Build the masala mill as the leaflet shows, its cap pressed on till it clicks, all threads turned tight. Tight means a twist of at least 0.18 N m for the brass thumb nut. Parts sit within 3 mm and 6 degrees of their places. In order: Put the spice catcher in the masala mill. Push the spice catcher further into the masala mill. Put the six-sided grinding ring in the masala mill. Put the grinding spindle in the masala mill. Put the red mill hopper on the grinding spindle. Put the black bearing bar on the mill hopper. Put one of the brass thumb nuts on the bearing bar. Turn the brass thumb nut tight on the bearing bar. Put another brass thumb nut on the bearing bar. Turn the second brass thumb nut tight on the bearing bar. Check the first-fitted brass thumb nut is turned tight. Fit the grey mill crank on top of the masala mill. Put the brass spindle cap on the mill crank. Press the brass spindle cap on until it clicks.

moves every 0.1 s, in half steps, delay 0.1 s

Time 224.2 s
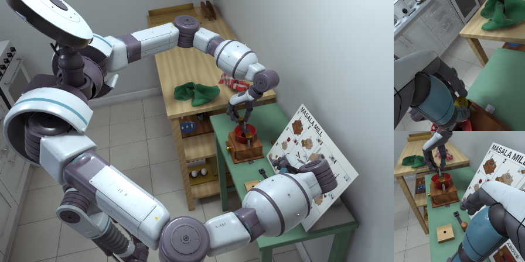C539 R547727456447582521537500593119t521486652i530630654m506630654e474676361 L528738560500600499594500467017t522462654i534424655m509425655e474650616

hold
L499496502t499484495m500505498
L499494502503494499500t500493498i499503499m500502499
L499492502501474498500t500501500i500499500m500500499
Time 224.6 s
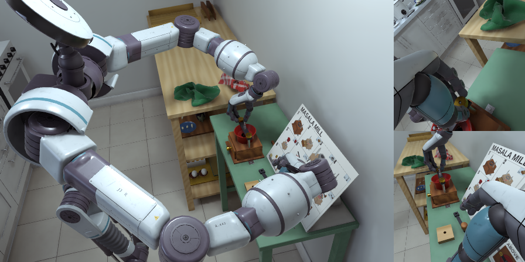C539 R547727456447582521537500593119t521486652i530630654m506630654e474676361 L528738560499600499594500466017t522462654i534424655m509425655e474650616

L499488502501448498500m500500499
L499488502500420500500m500499500e476502524
L499492502500402500500t501500500i500499500e464502535
L501490503500394500500t500502500i500498500m500498501e450502547
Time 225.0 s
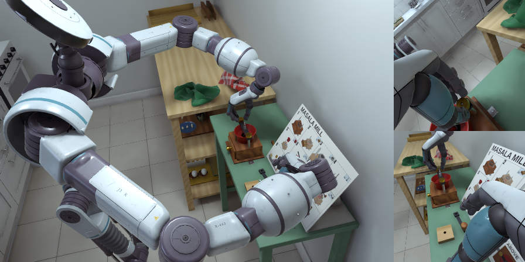C539 R547727456447582521537500593119t521486652i530630654m506630654e474676361 L528736560500600500600500498020t522464654i534423655m509424654e472651618

L501486503498392499500t500505500i500495500m500495500e437500556
L501486503498390499500t499503500i500495500m500495500e426496563
L499488502499390497500e417492566
L497498501498390499500t500499499m500498500e409494564
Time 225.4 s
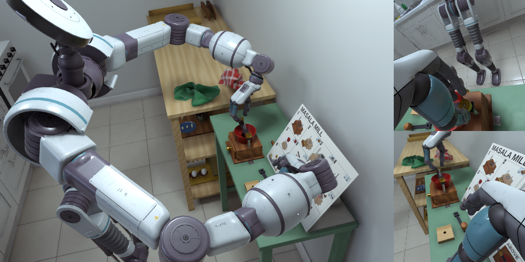C539 R548727456447582521537500593119t521486652i530630654m506630654e474675361 L528733560500600500575500566028t522467654i534419655m509419655e461651628

L499496502499392497500
L499498502499394497500
L497504501497396497500e409482551
L497502501497408497500
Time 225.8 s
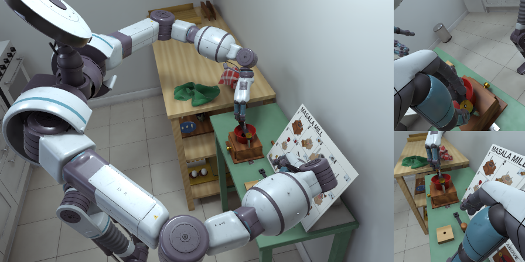C539 R547727456447582521537500593119t521486652i530630654m506630654e474675361 L528732560499600501509499600028t522466653i534417655m509418655e443649640

L500498500497422497500
L498500499499430497500
L498502499499434497500
L498502499499438496500
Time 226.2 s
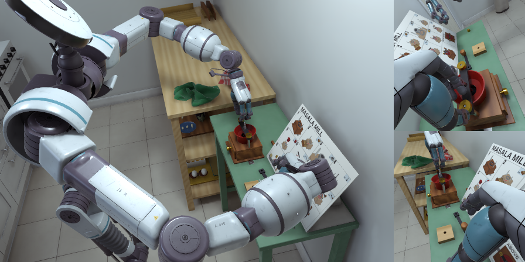C539 R547727456447582521537500593119t521486652i530630654m506630654e474676361 L528732560499600500453499588029t522466653i534417655m509418655e431646646

L501500498501440496500
L499500497501442498500
L499502497501440498500e482522505
L498506499501438498500e485538502
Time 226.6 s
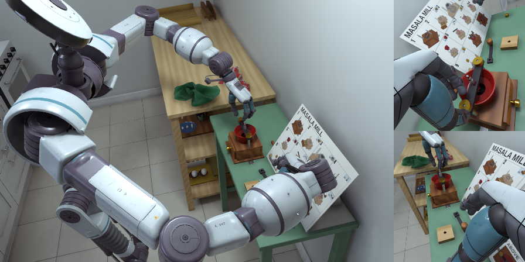C539 R547727456447582521537500593119t521486652i530630654m506630654e474676361 L528733560499600500421499561029t522466653i534417655m509418655e426645648

L500508500501436498500
L500510500501432496500
L503514499501424496500
L501518498501420498500
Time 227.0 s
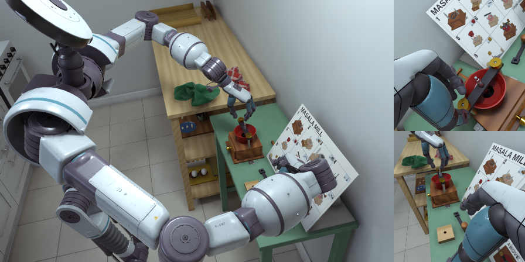C539 R547727456447582521537500593119t521486652i530630654m506630654e474676361 L528734561499600499402499520029t522466653i534417655m509418655e425651648

L501516498501424498500
L501510498503434499500
L501504498503460499500
L501500498503484499500
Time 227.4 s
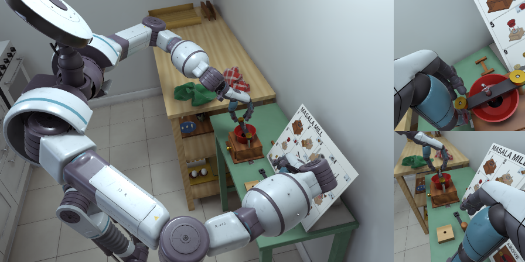C539 R547727456447582521537500593119t521486652i530630654m506630654e474676361 L528737561500600498405499469029t522466653i534417655m509418655e433658643

hold
L498500499
hold
hold
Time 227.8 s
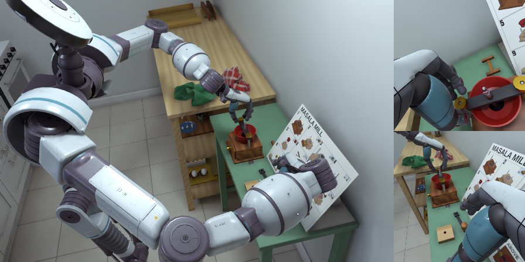C539 R547727456447582521537500593119t521486652i530630654m506630654e474676361 L528737561500600499407500462029t522466653i534417655m509418655e435660642

Lt499497500i500505500m500504500
L500498500t499493500i500507500m500507500
L499498502499500502500t500490500i499507500
Lt500501500i499507500m500506500
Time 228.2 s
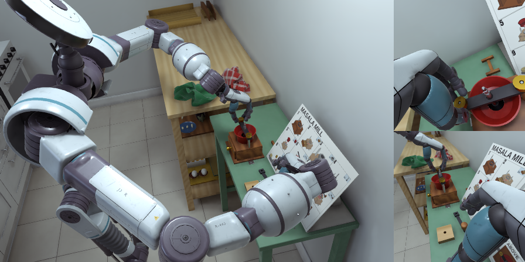C539 R547727456447582521537500593119t521486652i530630654m506630654e474676361 L528737560500600499407500462021t521463653i534422655m509422655e435660642

Lt500495498i499504498m500503498
L500500500500504500500t501485495i499508496m499507496
L500500500500524500500t502474491i498512495m499510494
L499498502500550500500t503473491i498513496m499511495
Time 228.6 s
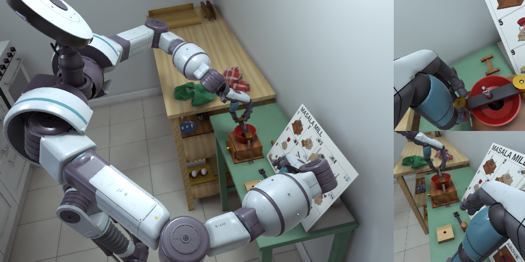C539 R547727456447582521537500593119t521486652i530630654m506630654e474676361 L528737560499600499407499465018t521462653i534425654m509424654e435660642

L499498502500572500500e454464526
L499498502498582499500
L502500501498582499500
L502500501498576499500t502475491
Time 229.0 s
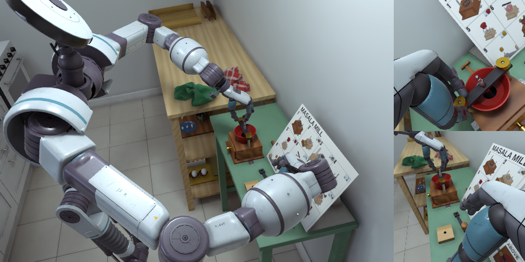C539 R547727456447582521537500593119t521486652i530630654m506630654e474676361 L528737560499600500401499513016t522461653i534424655m508424654e428654646

L502498501498568499500
L502498501498564499500
L502498501497560501500
L502498501497558501500
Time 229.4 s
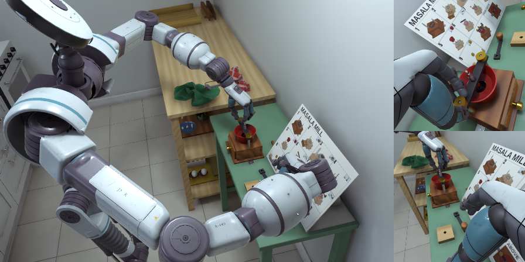C539 R547727456447582521537500593119t521486652i530630654m506630654e474676361 L528737561500600500418500557016t522461653i534425655m508424654e425651648

L503498499497558501500
L501498498498560499500e529502488
L501498498500566500500t500476491i497514495
L501498498499572502500
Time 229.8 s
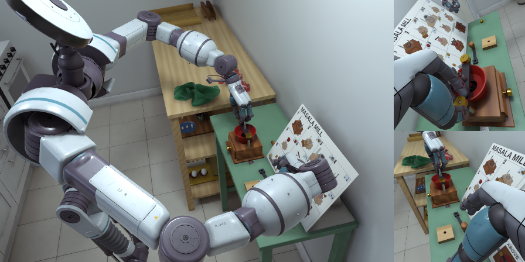C539 R547727456447582521537500593119t521486652i530630654m506630654e474676361 L528737561500600499448501585016t523461653i534424655m508425654e428651647

L501500498499582502500t499479493i497513496m500509497
L501498498499594502500t499476492i497514495m500510496e572522464
L499498497499592502500
L499498497501580503500
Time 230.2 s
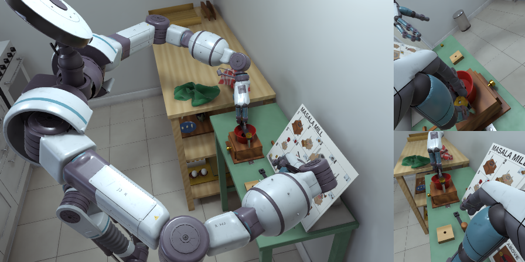C539 R547727456447582521537500593119t521486652i530630654m506630654e474676361 L528737561500600499505501600016t523461653i533424655m508425654e438655642

L499498497502554501500
L499498497502526501500
L498498499t495475491m500507497
hold
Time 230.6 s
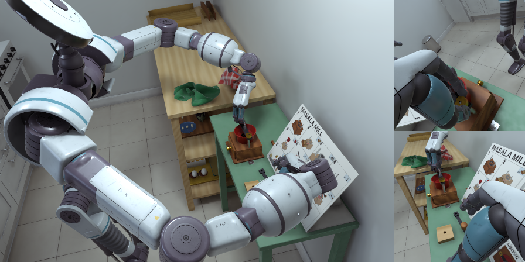C539 R547727456447582521537500593119t521486652i530630654m506630654e474676361 L528737561500600498535501594016t525461653i533424655m508427653e448657636

hold
L498498499502516501500
L498498499502538501500e534500479
L501498498500554500500t494475491
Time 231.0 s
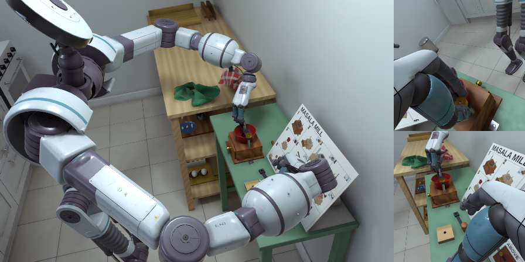C539 R547727456447582521537500593119t521486652i530630654m506630654e474676361 L528737561500600499541501591015t525461653i533424655m508426654e449658636

L501498498500560500500
L501498498502548501500t492476491i499513496
hold
hold
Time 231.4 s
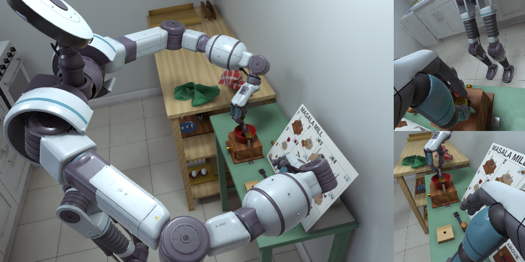C539 R547727456447582521537500593119t521486652i530630654m506630654e474676361 L528737561500600499569501572015t526461653i534425655m508426654e457659630

L498498499500502500500
Lt490476491i497512496
hold
L499498497500518500500
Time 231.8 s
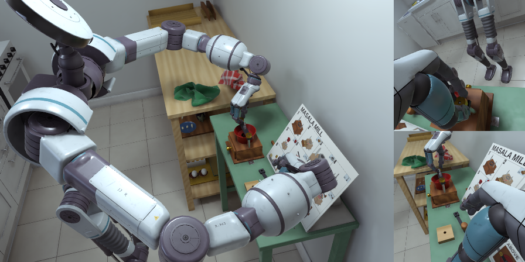C539 R547727456447582521537500593119t521486652i530630654m506630654e474676361 L528737561500600499569501572015t525461653i534425655m508426654e457659630

L501498498500540500500e531496476
L501500498502556501500
L499500497502560501500t489476490
L496502499502548501500t495478491m501508496
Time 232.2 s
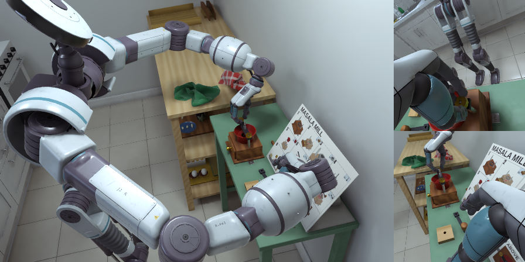C539 R547727456447582521537500593119t521486652i530630654m506630654e474675361 L529737560500600499586501551015t519460652i534423655m508426654e462658626

L496500501502526501500t502480493i497516494
L498500506t514483496m500508497
Li497515495
Lt512489498
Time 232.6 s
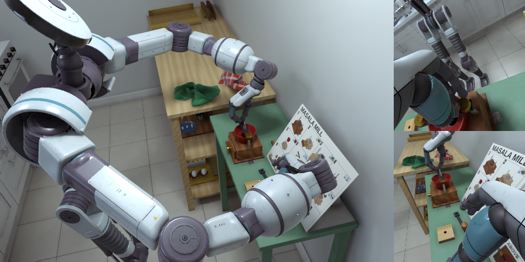C539 R547727456447582521537500593119t521486652i530630654m506630654e474676361 L528736559500600499593501536000t510446647i534427654m509431652e465659623

Lt511492499i498511497m499504498
L502506507t508504502i499502498m500496500
L500502506t509517505i500494500m500489502
L501496504t510521505i500492500m501488502
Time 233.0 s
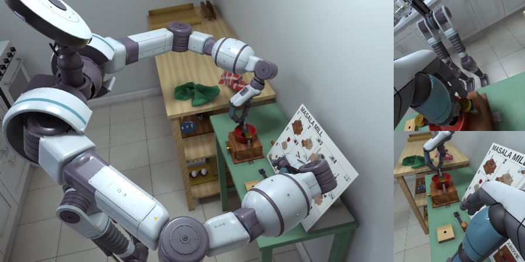C539 R547727456447582521537500593119t521486652i530630654m506630654e474676361 L528736559500600499593501536000t511446648i534426654m509429652e465659623

L503484505t510522506i500491501
L501474504t508518503i500496500e501484504
L499472502t503506501
L500484500t500499500
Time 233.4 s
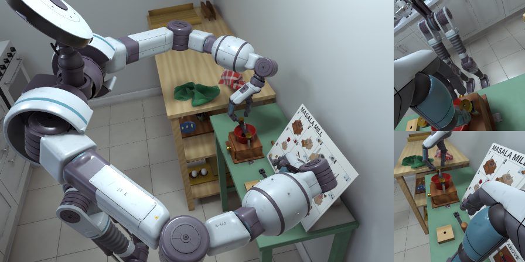C539 R547727456447582521537500593119t521486652i530630654m506630654e474676361 L528732560500600499593501536032t523470654i534417655m509418654e465657623

Lt498496500
hold
hold
hold
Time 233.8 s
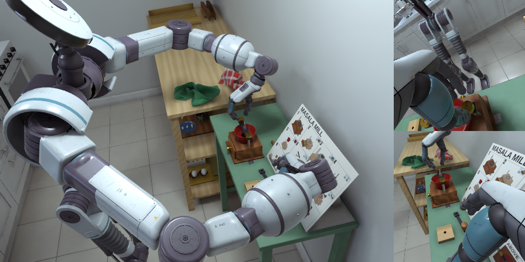C539 R547727456447582521537500593119t521486652i530630654m506630654e474676361 L528731560500600500593501536029t522467654i534417654m509418654e465656624

hold
L500498500
hold
hold
hold
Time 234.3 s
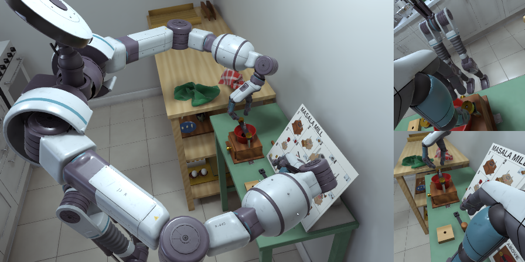C539 R547727456447582521537500593119t521486652i530630654m506630654e474676361 L528731560500600500593501536029t521467654i534417654m509418654e465656624

L499500504
L498502506498496499500
L498512506498476499500
L499524502500454500500
L500530500500440500500e464508527
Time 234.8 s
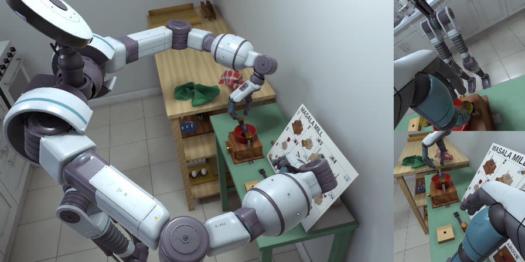C539 R547727456447582521537500593119t521486652i530630654m506630654e474676361 L528732561500600499591501542029t521467654i534417654m509418654e464657625

L500528500498442499500e462504528
L500518500498462499500
hold
L501500498500496500500
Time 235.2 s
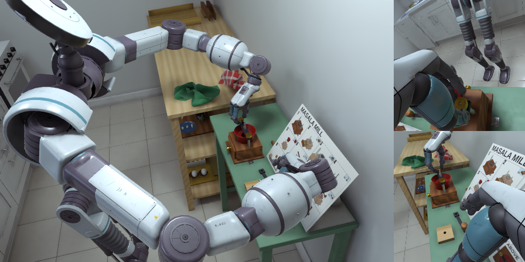C539 R547727456447582521537500593119t521486652i530630654m506630654e474675361 L528737561500600499570501571029t521467654i534417654m509418654e458658629

hold
L500500500
Lt500497499i500501500m500502500
Lt500494499i500505500m500505500
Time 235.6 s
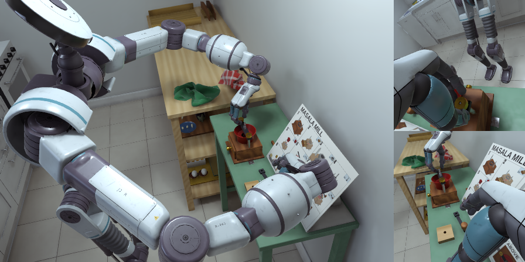C539 R547727456447582521537500593119t521486652i530630654m506630654e474675361 L528737560500600499569501573029t521467654i534417654m509418654e457658630

L502500501t500491500i500508500m500508500
L503502499t500499500i500510500m500505500
Lt500502500i500505500m499500500
Lt500493498i499501499m499504498
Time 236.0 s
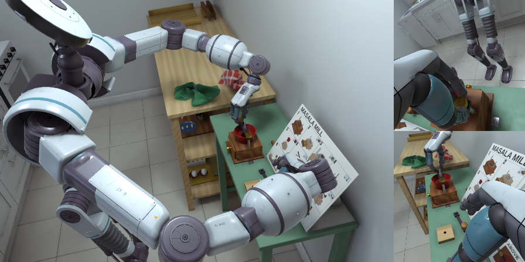C539 R547727456447582521537500593119t521486652i530630654m506630654e474675361 L528737561500600499569501572020t522463654i534424655m510422655e457658629

L502502501500502500500t501481495i498504498m499508497
L502500501500518500500t502472491i498509496m499512495
L501500498500536500500t502475492i498510496
L501500498500556500500t502474491i498512496m500512495
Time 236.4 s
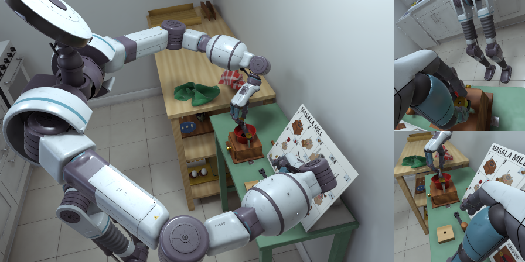C539 R547727456447582521537500593119t521486652i530630654m506630654e474675361 L528737561500600499572501569017t522461653i533424654m508424654e458658629

L501500498501566498500e542496467
L498500499500564500500
L498498499502552501500t497475491i498514495
L497500501502530501500
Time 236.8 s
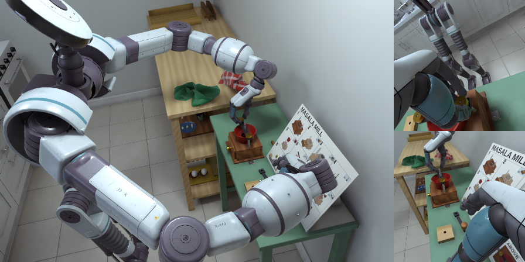C539 R547727456447582521537500593119t521486652i530630654m506630654e474676361 L528737560500600498594500535015t527461653i533423655m509427654e465658623

Lt493475491m500508496
L499498502
L499498502502502501500
Lt491475491i498513496
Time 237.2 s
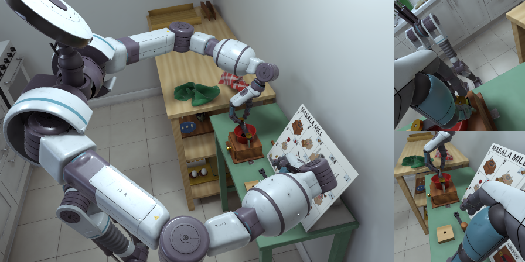C539 R547727456447582521537500593119t521486652i530630654m506630654e474676361 L528737560500600499597500523015t528460653i533424654m508427653e467658621

hold
L499498502500504500500
L497500501500524500500t490475491m500508497
L497500501500546500500
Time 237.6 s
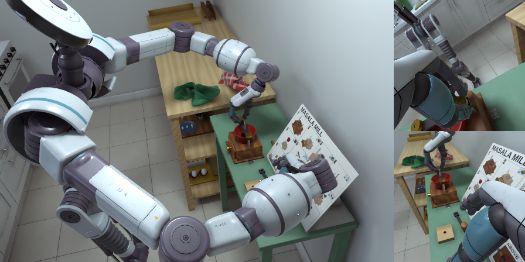C539 R547727456447582521537500593119t521486652i530630654m506630654e474676361 L528737560500600499598501522015t528460653i534424654m508427653e468658621

L497500501500560500500t489475491e520490483
L498500499500558500500e522478484
L497500501502538501500t486476491
L497500497500518500500i499510496m500511495
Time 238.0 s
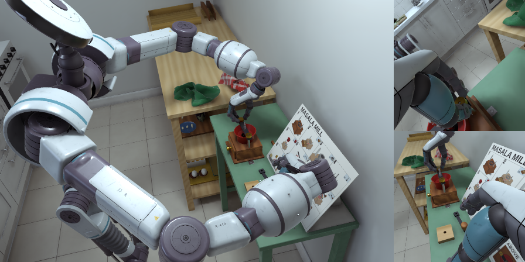C539 R547727456447582521537500593119t521486652i530630654m506630654e474676361 L528738561500600499599500488014t529460653i533425654m508425654e471657618

L497500495
Lt485476490i499507497
Lt495483494i499505498m500509496
L497498495t496494499i500502500m500503499
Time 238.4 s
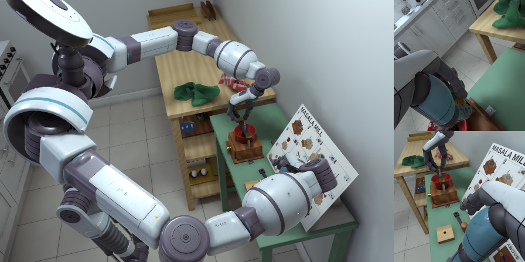C539 R547727456447582521537500593119t521486652i530630654m506630654e474676361 L528738561500600499598500481013t528459653i534428653m508424655e472656618

L497494495500498500500t500501500i499500500m500501500
L497492495500480500500i499500500m500499500
L499492496500458500500t498500500i500500499
L499496496500436500500t498500499i500500499m500499499e479500521
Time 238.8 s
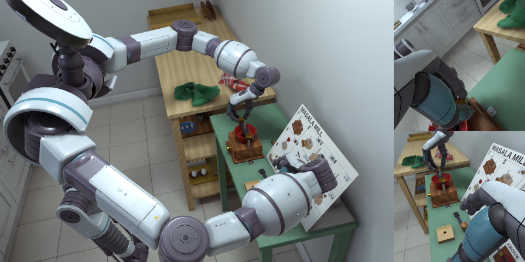C539 R547727456447582521537500593119t521486652i530630654m506630654e474676361 L528737561500600499599500490018t530462653i533425654m508423655e471656618

L499500497500420500500t498502500i500498500m500497500
L500504500500412500500t499504499i500496500m500495500
L499508502498412499500i500496500e449506543
L499508502496424499500m500498500e451500541
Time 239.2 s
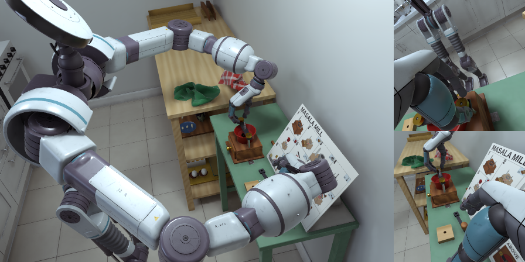C539 R547727456447582521537500593119t521486652i530630654m506630654e474676361 L528737560500600500590500544024t528465653i534423653m508419655e466657623

L499504502496440499500t501500500i500499500
L500504500498464499500t498499501i500499501m500499500
Lt496500501i500498501
Lt495500501
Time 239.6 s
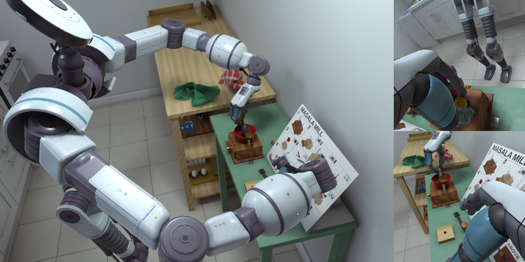C539 R547727456447582521537500593119t521486652i530630654m506630654e474676361 L528737560500600499569500573026t527466653i534420654m508418655e458657630

Lt496500500i500498500m501500500
Lt497498500i500500501m501502500
Lt498495500i500504501m501505500
L501500503t499494500i500508500m500508500
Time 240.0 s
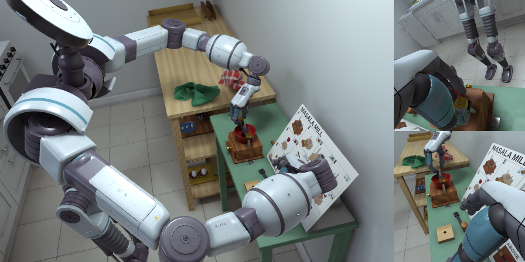C539 R547727456447582521537500593119t521486652i530630654m506630654e474676361 L528738560500600499569501573026t522466654i534419655m509419655e458657630

L502500501t500500499m500505500
Lt500498499i500502499m500501499
Lt501488497i499505498m499504498
L502500501500504500500t502477494i498509497m499508497
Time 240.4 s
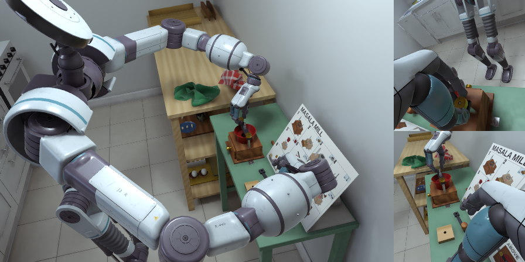C539 R547727456447582521537500593119t521486652i530630654m506630654e474676361 L528738560500600499569501573020t522464653i534424655m509423654e458657630

L500498500500518500500t502477494i498510497m499508497
L501498498500536500500t501478493i498511496m500509496
L499498497500556500500t501476492i498513496m500510496
L499498497500568500500t501473490i498514495m500511495e543496463
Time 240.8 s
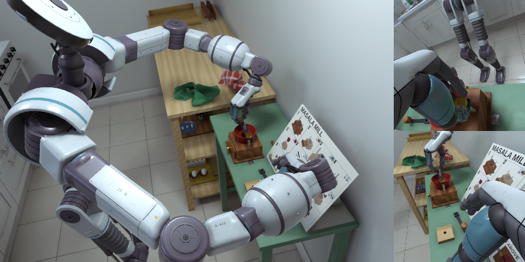C539 R547727456447582521537500593119t521486652i530630654m506630654e474676361 L528738561500600498580501560016t523461653i534424655m509425654e460657628

L499498497502564501500
L498498499502552501500t498474490m500508496
L497498501502530501500i497516495
L497498501
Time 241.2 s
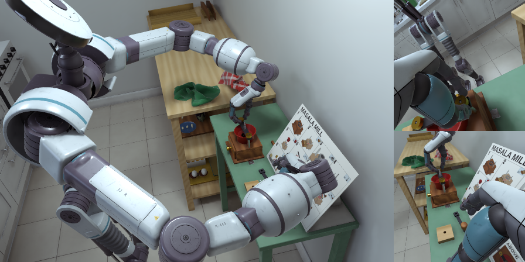C539 R547727456447582521537500593119t521486652i530630654m506630654e474675361 L528738560500600498597501524015t527460653i535423655m509427653e467657622

Lt494475491
L497498501500502500500
hold
Lt493475491i497514495
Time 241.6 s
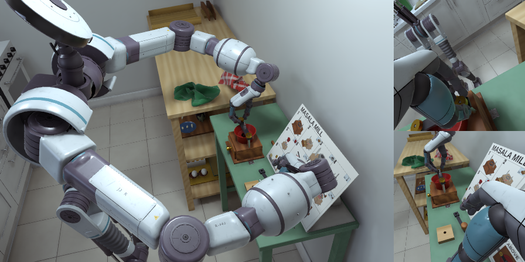C539 R547727456447582521537500593119t521486652i530630654m506630654e474675361 L528738560500600499598500522014t527460653i535424655m508426653e468657621

L498498499500504500500
L497498501500524500500
L497498501500546500500t492475491m500508497e519490485
L498498499502558501500
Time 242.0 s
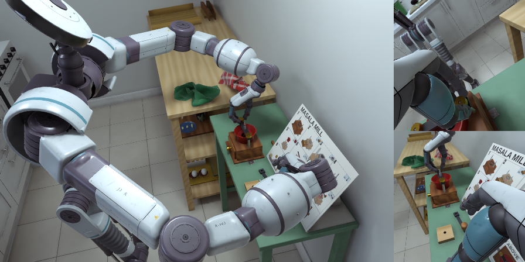C539 R547727456447582521537500593119t521486652i530630654m506630654e474675361 L528738560500600498599500512014t527460653i535425654m508426653e468657620

L498500499502556501500t490475491
L498500499500538500500
L499500497501518498500t487475491i497512496
hold
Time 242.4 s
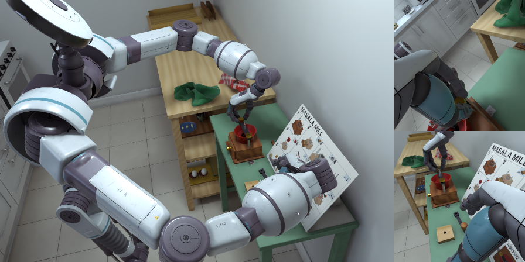C539 R547727456447582521537500593119t521486652i530630654m506630654e474676361 L528738561499600498598500481013t529460653i534428654m508425654e472656618

L497498495t486476490i498509497m500511495
Lt495483494i499507497m500509496
Lt496494498i500503499m500503499
L499496497t500501500i499500500m500499500
